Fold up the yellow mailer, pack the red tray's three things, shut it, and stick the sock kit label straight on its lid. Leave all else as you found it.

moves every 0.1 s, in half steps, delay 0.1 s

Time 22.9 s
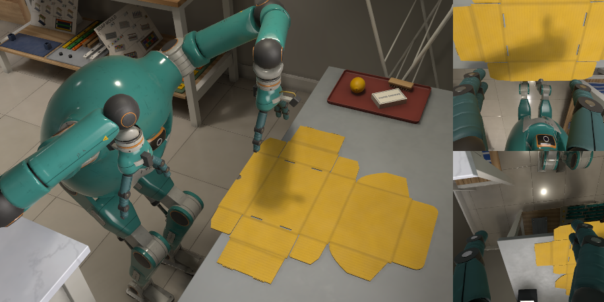C543 R434712449500600500553500585126t500425646i512574647m488574647e372679414 L510719505500600501447501415126t500575645i512426647m488426647e516675577

hold
B502503501
B507510505
B513518509
B517524512
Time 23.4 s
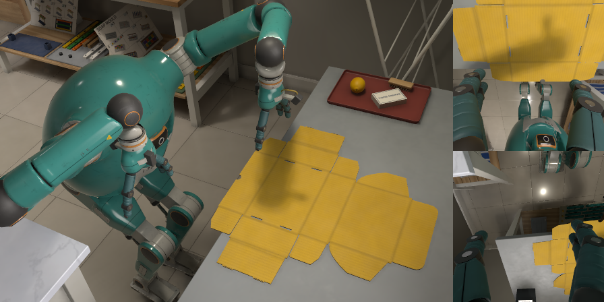C543 R438712450501600500552499586126t500425646i512574647m488574647e375679415 L513719507501600501448501415126t500575645i512426647m488426647e518675578

B518526513
B516524512
B512517509
B506508505
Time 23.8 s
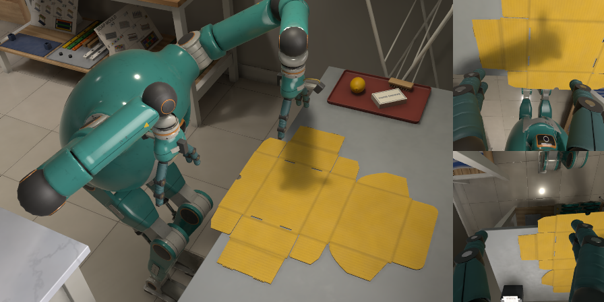C543 R454712458500600500548500587126t500425646i512574647m488574647e392679419 L527719517500600501451500413126t500575645i512426647m488426647e529675588

hold
hold
hold
hold
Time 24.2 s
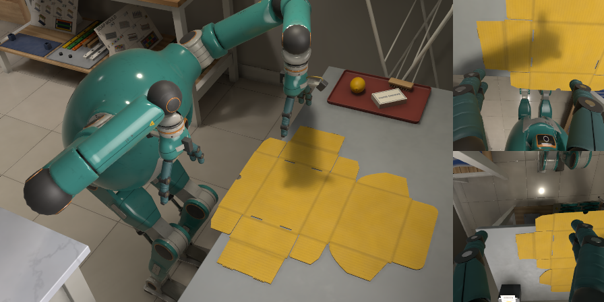C543 R455712458501600500548500588126t500425646i512574647m488574647e395679420 L528719518500600501452501413126t500575645i512426647m488426647e531675591

hold
hold
hold
R500498500 L500498500
R500490500e505498496 L500490500e505504496
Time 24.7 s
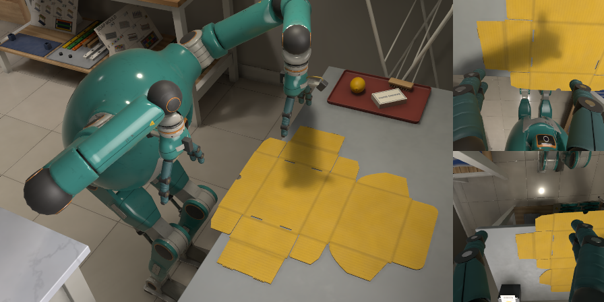C543 R456712458501600500548500588126t500425646i512574647m488574647e395679420 L528719518500600501452501413126t500575645i512426647m488426647e531675590

R498478501e507492496 L498476501e506502495
R500466500499500498500e509482498 L498466501e505492496
R500456500e510474497 L498456501e502484493
R498446501e512466498 L499446498499500498500e499472493
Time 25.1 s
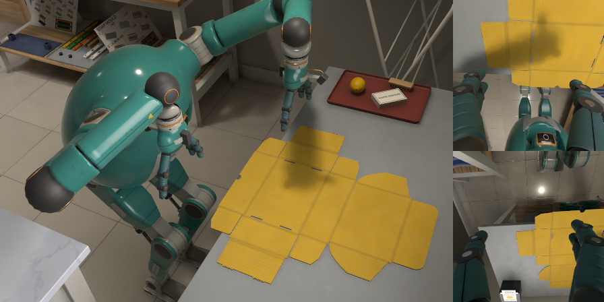C543 R456706458501600500548500588126t500425646i512574647m488574647e397677420 L528713518500600500452500412126t500575645i512426647m488426647e532674590

R497448500e507462499 L500450500e496466495
R500452500e504460502 L500452500e495464497
R500454500e503460503 L500454500e495464497
R500460500499500498500e500462503 L498460501e494466499
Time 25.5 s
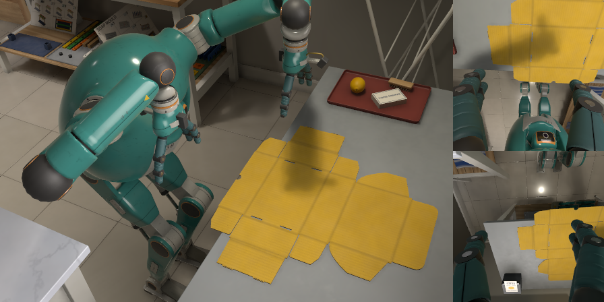C543 R455696458502600500548499588126t500425646i512574647m488574647e398669420 L528702518501600500452500412126t500575645i512426647m488426647e531667589

R500460500e500462503 L498458501e493464501
R498458501e500460503 L500456500499500498500e492462499
R498456501e498458504 L500456500e490458500
R498458501e497458505 L497458500e487458500
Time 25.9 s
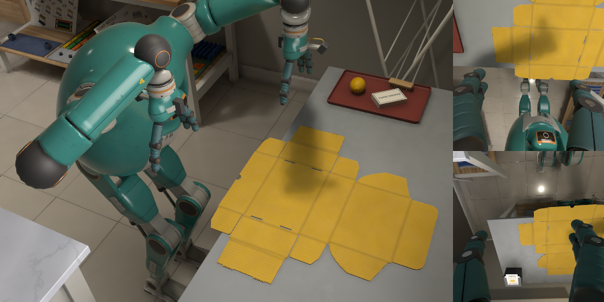C543 R455685459502600499548499588126t500425646i512574647m488574647e398660420 L528691518502600499452500412126t500575645i512426647m488426647e530659588

R500462500e497460505 L498464501e487462500
R499460498e497460505 L500460500e484460500
R500456500499500498500e495456507 L500454500e482454500
R500456500e495456509 L500458500e477454501
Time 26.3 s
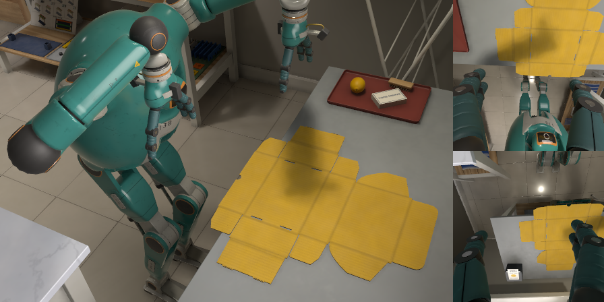C543 R455675459502600500548499588126t500425646i512574647m488574647e397651421 L528682518502600499452500413126t500575645i512426647m488426647e527650589

R500464500498500501500e495460509 L500466500e476458499
R503476497500500503500e493468511 L504480499e473466499
R505492496503500503500e501488507 L506498498501500502500e482482497
R506502498e508506501 L504506499503500503500e493500495
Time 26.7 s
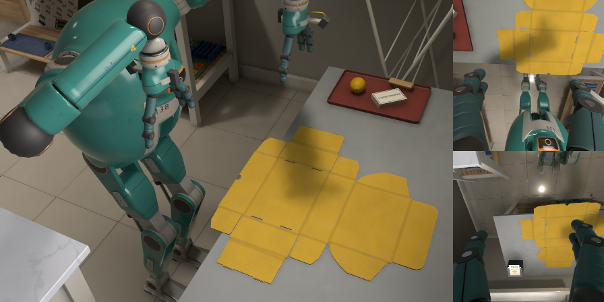C543 R455668459502600499548500588126t500425646i512574647m488574647e396643424 L528675518501600499452500412126t500575645i512426647m488426647e522641589

L502514499
hold
hold
hold
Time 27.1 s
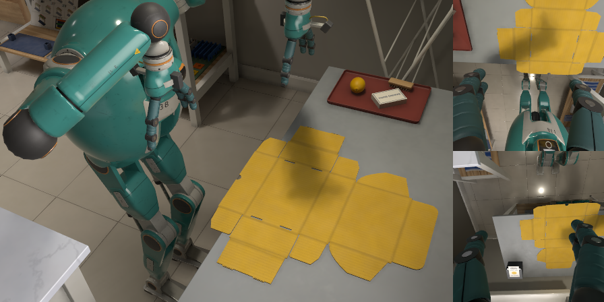C543 R456670458501600500548499588126t500425646i512574647m488574647e397644424 L529677518500600501452500413126t500575645i512426647m488426647e521641588

hold
L502498499500498500500
L504502499499492498500
L506506498497486500500
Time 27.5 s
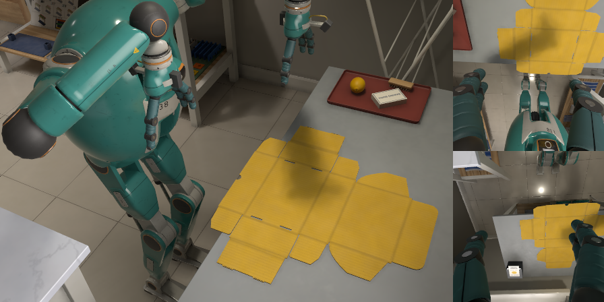C543 R456669458501600500548499588126t500425646i512574647m488574647e397644424 L529677518500600501453500412126t500575645i512426647m488426647e521641588

L507512496496480501500
L511516494493474501500
R500500500 L515520493493468501500
L518526490493460501500
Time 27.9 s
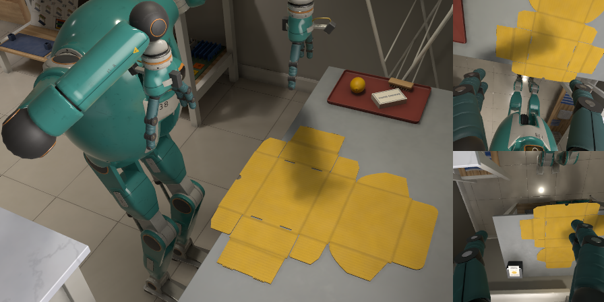C543 R456669458501600500548499588126t500425646i512574647m488574647e397644424 L530680517500600497466497406126t500575645i512426647m488426647e522643589

L521530491491454502500
L521534491490450503500e506512516
L524536491488446505500e507512518
L524538491487440506500e507516518
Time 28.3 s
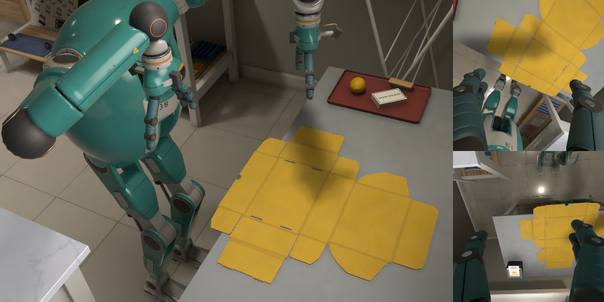C543 R456669458501600500548499588126t500425646i512574647m488574647e397644424 L535687514500599490504490401126t500575645i512426647m488426647e523646591

L526542491486438509500e507520518
L529542491486434509500e505518519
L531548493486430511500e508522519
L529546494485430513500e508520522
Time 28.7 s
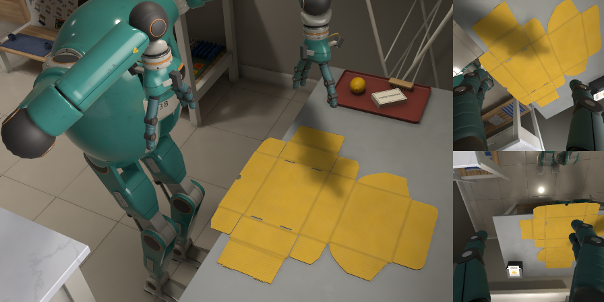C543 R456670458501600500548499588126t500425646i512574647m488574647e397644424 L541697512501598480551482416126t500575645i512426647m488426647e524650595

L529548497484428516500e506522523
L527544498484430516500e505520522
L528546500484430518500e503522523
L528548503484430518500e503522523
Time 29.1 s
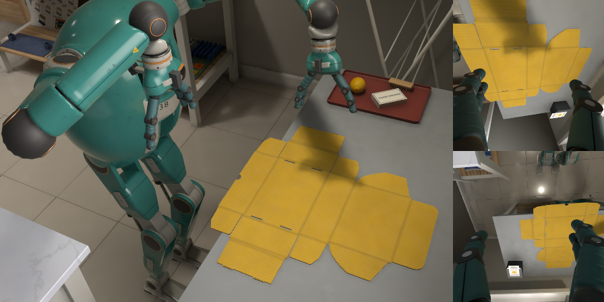C543 R456669458501600500548499588126t500425646i512574647m488574647e397644424 L548708511503595470589483457126t500575645i512426647m488426647e526654600

L528544503482432520500e502520522
L525546505484434521500e502520522
L524542507484438521500e502518522
L521540506484442521500e501518520
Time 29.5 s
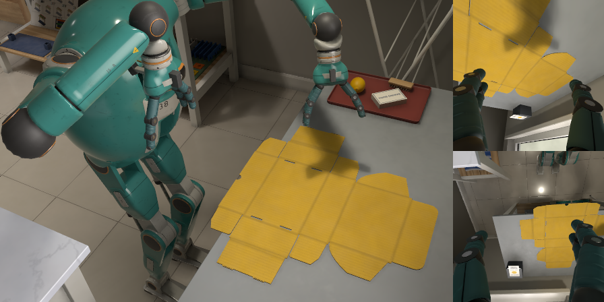C543 R456669458501600500548499588126t500425646i512574647m488574647e397644424 L553718511507592461600496508126t500575645i512426647m488426647e526659604

L519536508485444523500e501516520
L518532509485448523500e500514518
L513536510485452520500
L515524509486458517500
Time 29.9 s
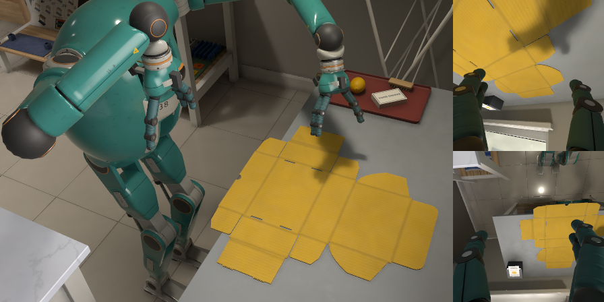C543 R456669458501600500548499588126t500425646i512574647m488574647e397644424 L558726513509588454587515547126t500575645i512426647m488426647e526663608

L512526511488464517500
L511520507490468516500
L507518505492474512500
L505514506495480509500e499500506
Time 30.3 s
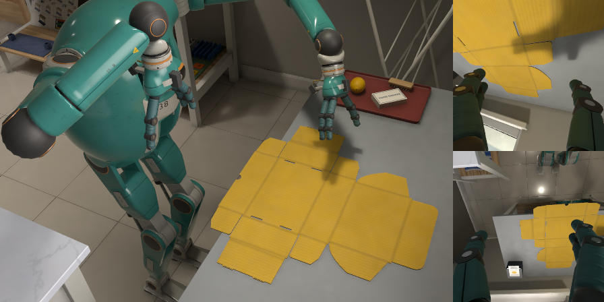C543 R456669458501600500548499588126t500425646i512574647m488574647e397644424 L560731514512585449569530566126t500575645i512426647m488426647e526666612

L504510505495484507500e501496504
L504504502495490504500
hold
L500498500500500500500
